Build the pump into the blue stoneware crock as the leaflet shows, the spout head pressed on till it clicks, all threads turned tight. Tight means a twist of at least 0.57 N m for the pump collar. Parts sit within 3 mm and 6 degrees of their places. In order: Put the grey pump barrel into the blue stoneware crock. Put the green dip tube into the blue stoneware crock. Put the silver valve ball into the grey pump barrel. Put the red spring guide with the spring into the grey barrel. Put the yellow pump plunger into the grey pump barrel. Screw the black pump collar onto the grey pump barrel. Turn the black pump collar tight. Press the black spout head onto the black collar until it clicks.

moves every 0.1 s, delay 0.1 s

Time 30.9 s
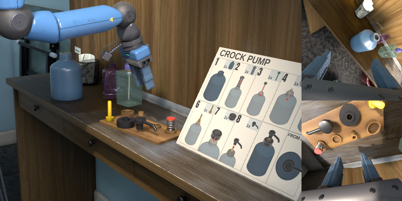C515 R501584602528594519447499585043e417528548 L374553668549576542587461470094e313528574

R533516463499512499500
R529518468500511500500
R523518474500509500500
R516514482500506499500
R509511489499504499500
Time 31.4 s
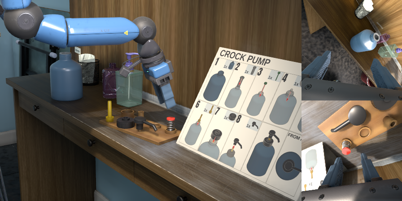C515 R517594584532594513465499594043e423528550 L374553668549576542587461470094e313528574

R505505496
R501501499500501500500
hold
hold
R501503501
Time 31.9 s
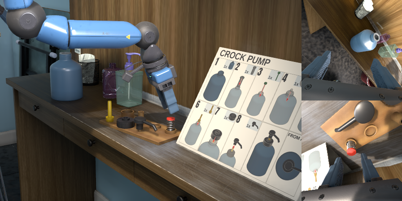C515 R518596582532594511467500595043e424527551 L374553668549576542587461470094e313528574

R501508501
R502512502
R502515502
R502513501
R502508500500500500470
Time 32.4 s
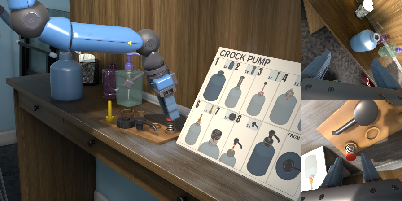C515 R519602583532594511467500595043e426527551 L374553668549576542587461470094e313528574

R501504500
R500502500
hold
hold
hold
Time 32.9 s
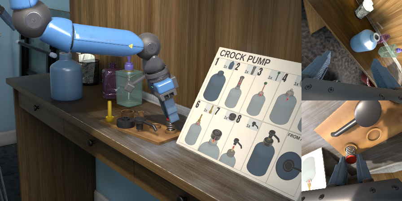C515 R519604583532594511468500595024e428527552 L374553668549576542587461470094e313528574

hold
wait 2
R499493500
R498486502500499500500
R492480509500496500500
R485476517500493500500
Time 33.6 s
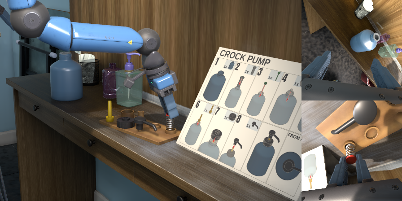C515 R519599584532594512466500594023e426527551 L374553668549576542587461470094e313528574

R476475527500492500500
R470477534500491500500
R467480537500490500500
R466482538501489500500
R466483538501489500500
